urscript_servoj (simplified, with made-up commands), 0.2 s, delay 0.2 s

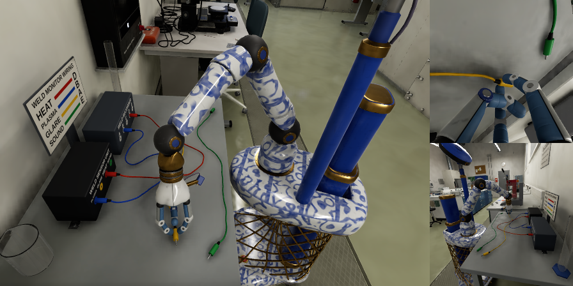R joints -26 27 34 100 7 46 -66, 301 452 29, -19 35 -92, -43 81 40, 20, tips 0 29 102, 12 4 148, -12 4 148. Torso joints 499. Base. Camera 131 776 650, 19 -74 -65, -95 -30 7
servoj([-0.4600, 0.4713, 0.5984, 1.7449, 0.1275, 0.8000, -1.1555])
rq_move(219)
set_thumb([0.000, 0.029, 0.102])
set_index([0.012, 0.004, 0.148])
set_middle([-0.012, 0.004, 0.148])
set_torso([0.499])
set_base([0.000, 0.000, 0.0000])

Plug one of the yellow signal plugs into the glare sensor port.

servoj([-0.4666, 0.4466, 0.5908, 1.7498, 0.1365, 0.7993, -1.1123])
rq_move(245)
set_index([0.001, 0.001, 0.143])
set_middle([-0.001, 0.001, 0.143])
